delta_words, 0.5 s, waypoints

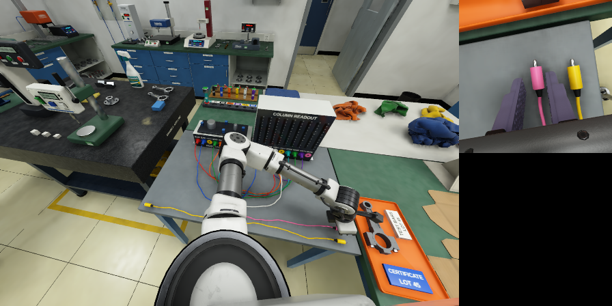R 433 631 189, 42 91 -6, -14 0 -99, 24. Base. Camera 670, 0 74 67, 100 0 0

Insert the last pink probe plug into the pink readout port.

R right 5 down 24 near 2 cw 4 B499500500
